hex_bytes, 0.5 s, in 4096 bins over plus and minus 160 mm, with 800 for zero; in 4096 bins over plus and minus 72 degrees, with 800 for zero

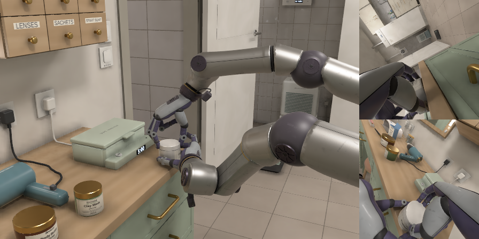R -36 408 1007, 0 100 0, -99 0 -13, 52, tips 16 16 137, 26 85 138, 6 83 138, -11 27 71. L -36 443 996, -73 15 67, -67 7 -74, 59, tips 20 -20 140, 26 -94 138, 5 -96 139, -20 -137 125. Camera 465, 0 31 95, 100 1 0

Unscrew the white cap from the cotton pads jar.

7FF7FF8008008008007387E75C189A81D96084480093D8607FE7FF8098007FF800800800800951800800800800800800800800800800800800
